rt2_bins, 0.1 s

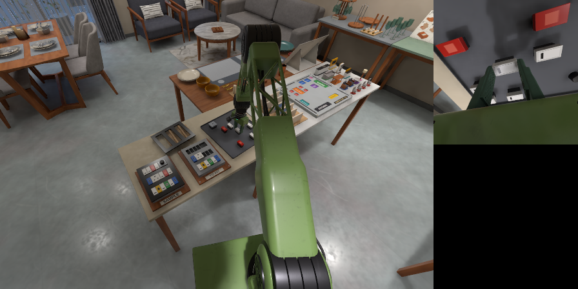R 920 -136 45, 0 0 -100, 89 46 0, 44. Head -11 49. Camera 18 180 987, 65 -12 -75, -18 -98 0

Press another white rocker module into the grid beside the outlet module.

0 121 140 139 128 129 127 165 128 128
